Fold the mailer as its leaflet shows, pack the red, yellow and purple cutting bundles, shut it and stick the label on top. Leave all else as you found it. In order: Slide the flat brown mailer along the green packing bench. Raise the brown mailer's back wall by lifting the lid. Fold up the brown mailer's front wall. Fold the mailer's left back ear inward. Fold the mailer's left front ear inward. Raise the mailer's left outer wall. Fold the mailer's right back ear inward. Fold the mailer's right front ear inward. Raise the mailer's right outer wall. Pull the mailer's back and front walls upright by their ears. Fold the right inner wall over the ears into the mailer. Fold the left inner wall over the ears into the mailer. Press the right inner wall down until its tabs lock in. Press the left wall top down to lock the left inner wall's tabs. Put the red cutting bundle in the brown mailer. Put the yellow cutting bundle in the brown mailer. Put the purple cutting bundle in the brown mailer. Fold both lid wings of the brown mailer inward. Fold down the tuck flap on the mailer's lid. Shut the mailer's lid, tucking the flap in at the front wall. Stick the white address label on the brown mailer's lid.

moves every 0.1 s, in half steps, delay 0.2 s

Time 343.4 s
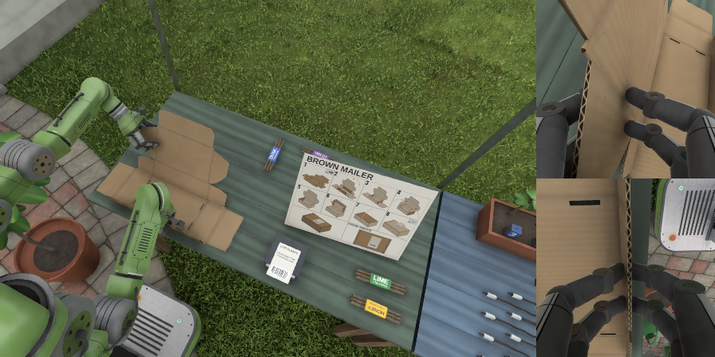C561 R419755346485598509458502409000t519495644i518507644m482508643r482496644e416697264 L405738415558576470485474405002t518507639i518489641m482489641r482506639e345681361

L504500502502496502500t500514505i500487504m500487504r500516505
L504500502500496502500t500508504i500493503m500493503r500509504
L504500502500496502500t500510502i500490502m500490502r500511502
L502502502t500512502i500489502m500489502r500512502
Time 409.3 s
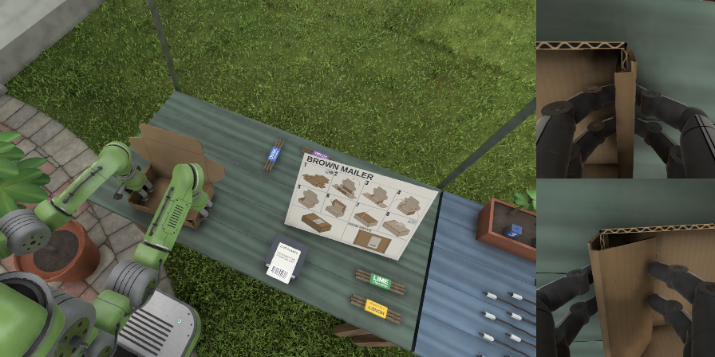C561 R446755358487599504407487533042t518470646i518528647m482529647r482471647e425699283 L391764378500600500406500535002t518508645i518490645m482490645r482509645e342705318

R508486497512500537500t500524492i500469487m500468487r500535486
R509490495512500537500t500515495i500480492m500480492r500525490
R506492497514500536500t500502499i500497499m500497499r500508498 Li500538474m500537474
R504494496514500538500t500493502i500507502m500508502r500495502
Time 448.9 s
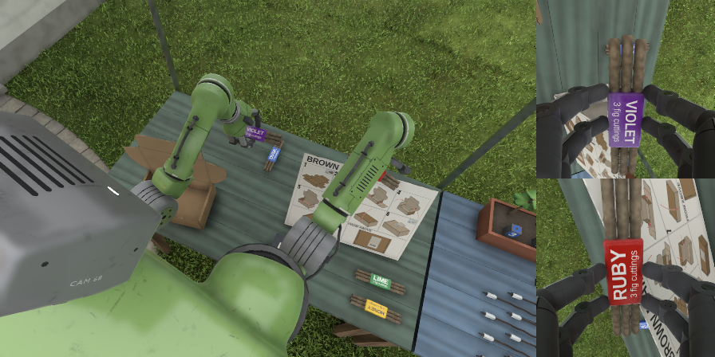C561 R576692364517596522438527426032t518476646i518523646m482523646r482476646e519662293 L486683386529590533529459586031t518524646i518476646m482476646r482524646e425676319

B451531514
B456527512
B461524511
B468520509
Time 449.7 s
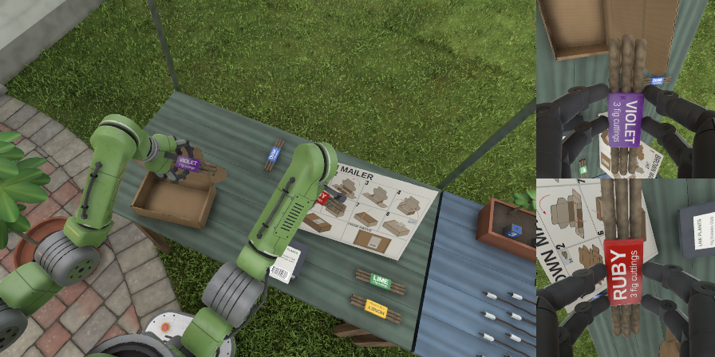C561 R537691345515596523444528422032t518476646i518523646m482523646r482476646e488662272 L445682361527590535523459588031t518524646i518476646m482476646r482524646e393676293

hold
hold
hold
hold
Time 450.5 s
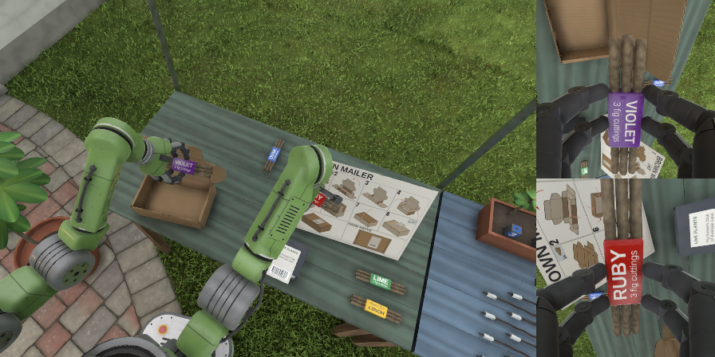C561 R536691345515596523444527422032t518476646i518523646m482523646r482476646e487662272 L445683361527590535523459588031t518524646i518476646m482476646r482524646e392676292

hold
R498500498 L498500498
R496508496e500510502 L496508496e500510502
R496522496e502526502 L494524495e500526502
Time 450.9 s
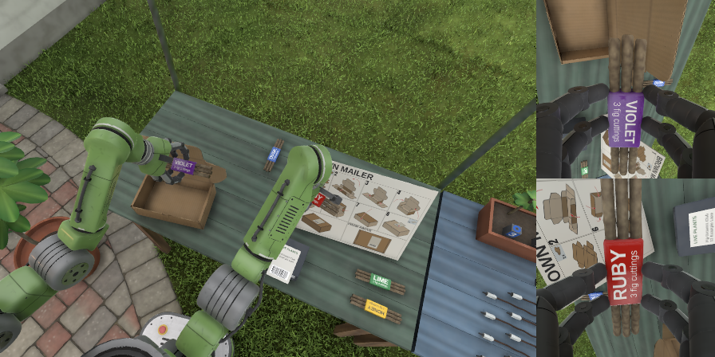C561 R536692345515596523444527422032t518476646i518523646m482523646r482476646e487662272 L445683361527590535523459588031t518524646i518476646m482476646r482524646e392676292

R496540498e502540502 L496542498e500542502
R496548500e500548502 L498550500e500548502
R498550500e500550502 L498550500e500550502
R498544498e502546502 L498544498e500546502
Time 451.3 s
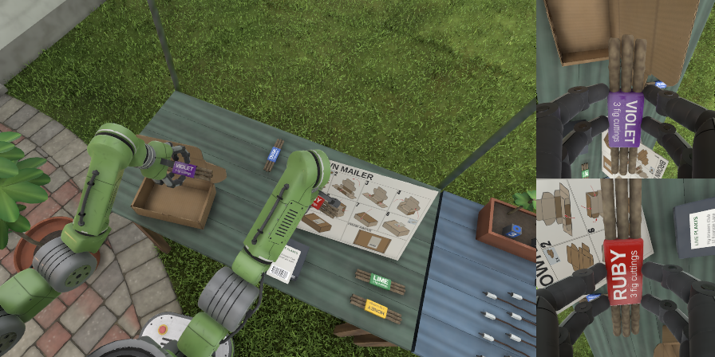C561 R536699345515596523444527422032t518476646i518523646m482523646r482476646e487670272 L445690361527590535523459588031t518524646i518476646m482476646r482524646e392684292

R498530498e502536504 L496530498e502536504
R496512496e502520504 L496514498e502518504
Le501506506
hold
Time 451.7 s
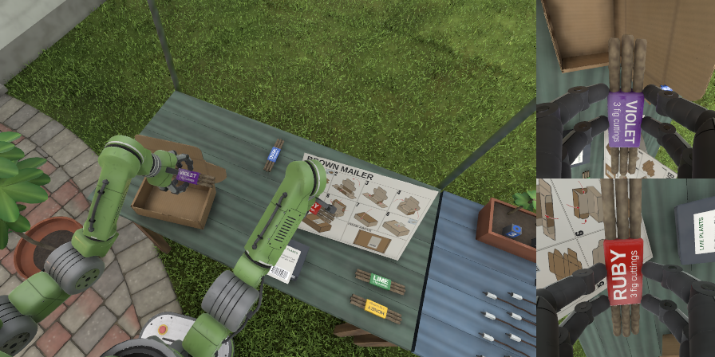C561 R536707345515596523444527422031t518476646i518523646m482523646r482476646e487678272 L445698361527590535523459588031t518524646i518476646m482476646r482524646e392691292

Rt500509497i500489497m500488497r500514496
L498498498
R494502499 L494502497
R460512502496494502500 L462522496492490503500
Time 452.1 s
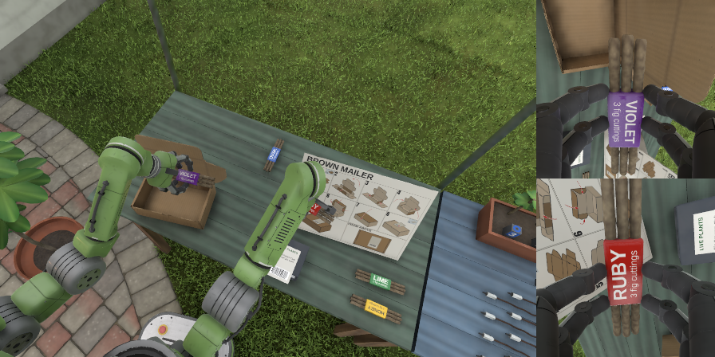C561 R536707345515596523444527422031t518476646i518523646m482524646r482476646e487678272 L445698361527590535523459588031t518524646i518476646m482476646r482524646e392691292

R419526504494490503500e468522497 L424544494483478508500
R395532503492486503500e460530496 L402556494479472510500
R393534503490486503500 L398554495479472510500
R395534503490486503500e464522498 L396552497481476510500
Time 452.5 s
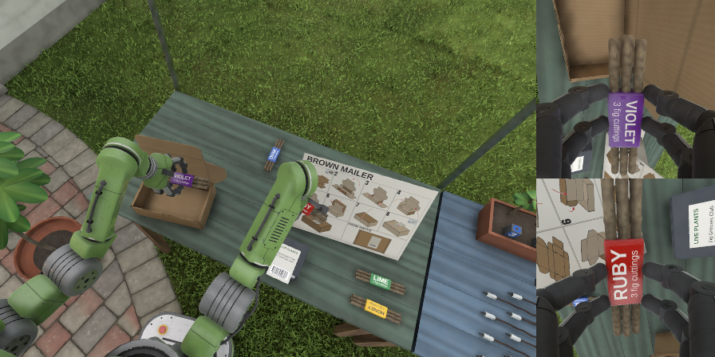C561 R526711346513597520447524418031t518476646i518524646m482524647r482477646e481682271 L435705360520593530515467593031t518524646i518476646m482476646r482524646e387692289

R399536506491486505500 L397548501485480510500
R399536506491486505500 L397544507487482509500
R399534506491486505500 L394538511489486507500
R399534506491486505500 L394536511489488505500
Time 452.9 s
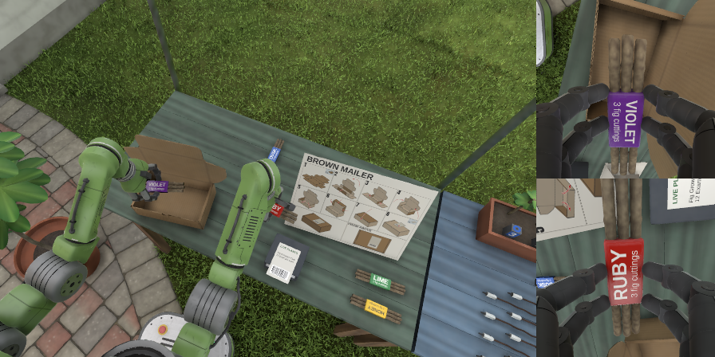C561 R503719347509598515456517412031t518476646i518524646m482524647r482477646e473685269 L413716360510597520500480598031t518524646i518476646m482476646r482524646e378694287

R398532510491488505500 L392536509491488505500
R398528514491488505500 L392536511491488505500
R397524519494490503500 L398534512491488505500
R399522526496492504500 L433522507
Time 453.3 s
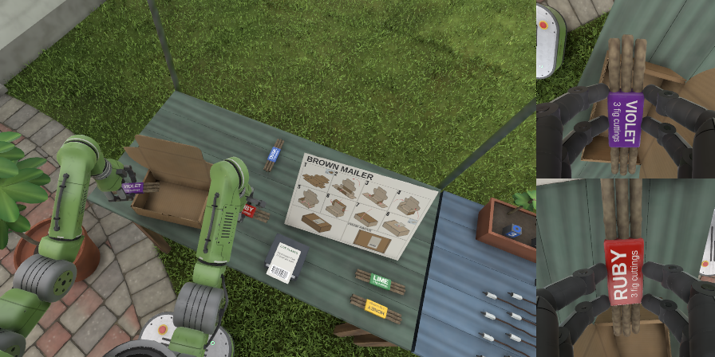C561 R482726348505599509464510407031t518476646i518524646m482524647r482477646e467686270 L390724363505599513492487599031t518524646i518476646m482476646r482524646e372696287

R400518530496492504500
R402516532496492504500 L498498498
R402514534498494504500
R402514534498494502500
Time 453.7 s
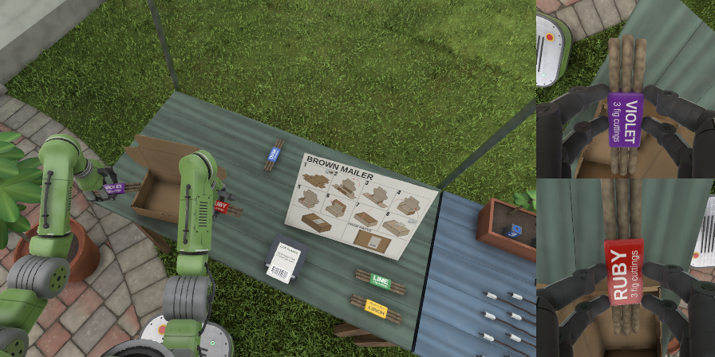C561 R460731354503600505470505405031t518476646i518524646m482524647r482477646e460685277 L378728364503599510488490599031t518524646i518476646m482476646r482524646e369697287

R402512536498494502500 L500498496
R402514536498494504500
R402514536498494504500
R412522533
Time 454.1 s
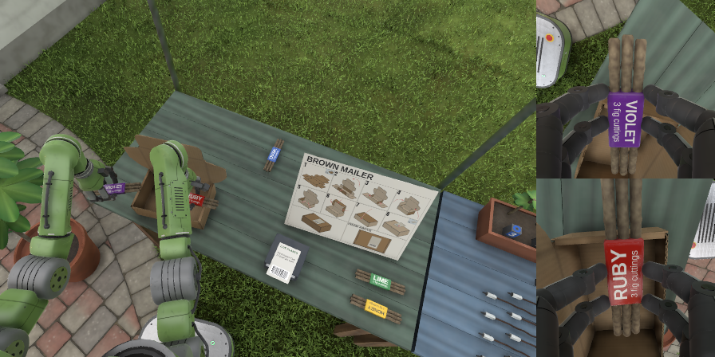C561 R439734362502600502474502403031t518476646i518524646m482524647r482477646e451681287 L378728364503599510488490599031t518524646i518476646m482476646r482524646e369697287

R427532529500496502500
R456558520
R487580513
R502586504
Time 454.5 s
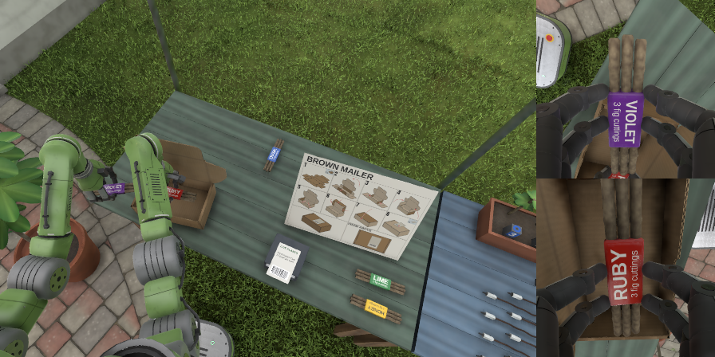C561 R421740369501600499478499403031t518476646i518524646m482524647r482477646e443679296 L378728364503599510488490599031t518524646i518476646m482476646r482524646e369697287

R506578503
R506572501
R506564499t500507498i500490498m500489497r500511497
R504538498t500503499i500496499m500496499r500504499
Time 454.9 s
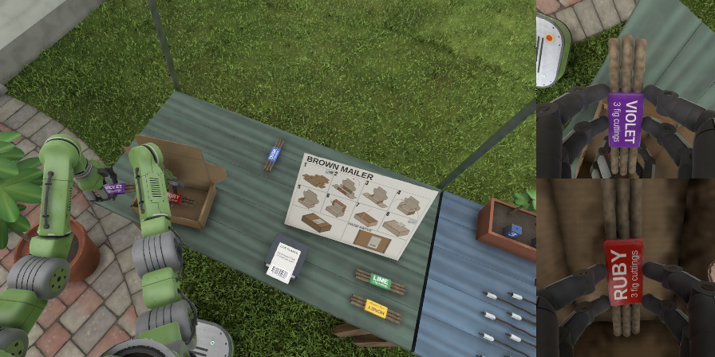C561 R420758371500600499478499403031t518476646i518524646m482524647r482477646e442685298 L378728364503599510488490599031t518524646i518476646m482476646r482524646e369697287

R502512498t500499500i500501500m500501500r500499500
Rt500499500m500501500
Rt500498500i500502500m500502500r500498500
Rt500498500i500502500m500502500r500498500
